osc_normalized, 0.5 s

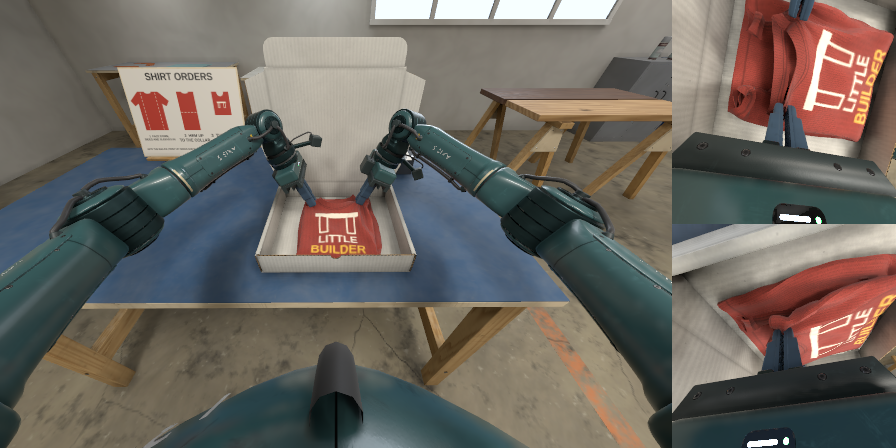R 610 -67 68, 1 41 -91, -100 0 -1, 3. L 601 67 68, 0 -41 -91, -100 -1 1, 5. Base. Head 0 42. Camera 113 0 424, 74 0 -67, 0 -100 0

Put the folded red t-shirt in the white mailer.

[0.029, -0.001, 0.081, -0.012, -0.050, 0.000, 0.99, 0.045, -0.003, 0.076, -0.001, -0.048, -0.003, 0.96, 0.000, 0.000, 0.000, 0.000, 0.000]
